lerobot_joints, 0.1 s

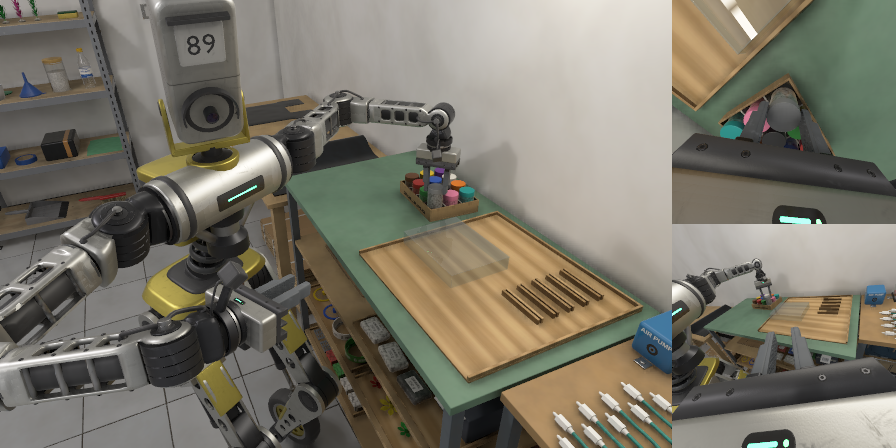R joints 70 76 -66 117 -20 53 -74, 370 -134 268, 0 98 -17, 100 0 0, 21. L joints 89 112 -88 100 -89 91 -91, 235 583 93, -1 0 -100, -98 -18 1, 43. Torso joints 342. Base. Camera 777 -518 705, -55 66 -51, 79 62 -5
{"right_j1.pos": 70.1, "right_j2.pos": 76.0, "right_j3.pos": -65.7, "right_j4.pos": 116.9, "right_j5.pos": -19.9, "right_j6.pos": 52.6, "right_j7.pos": -73.6, "right_grip.pos": 19, "left_j1.pos": 89.0, "left_j2.pos": 111.8, "left_j3.pos": -88.3, "left_j4.pos": 100.2, "left_j5.pos": -89.4, "left_j6.pos": 91.1, "left_j7.pos": -91.0, "left_grip.pos": 39, "t1.pos": 341.7, "forward.pos": 0.0, "left.pos": 0.0, "turn_left.pos": 0.0}

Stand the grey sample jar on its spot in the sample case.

{"right_j1.pos": 70.5, "right_j2.pos": 76.0, "right_j3.pos": -65.5, "right_j4.pos": 116.9, "right_j5.pos": -19.9, "right_j6.pos": 52.7, "right_j7.pos": -73.1, "right_grip.pos": 19, "left_j1.pos": 88.8, "left_j2.pos": 111.8, "left_j3.pos": -91.6, "left_j4.pos": 100.2, "left_j5.pos": -90.0, "left_j6.pos": 87.6, "left_j7.pos": -91.1, "left_grip.pos": 34, "t1.pos": 338.8, "forward.pos": 0.0, "left.pos": 0.0, "turn_left.pos": 0.0}
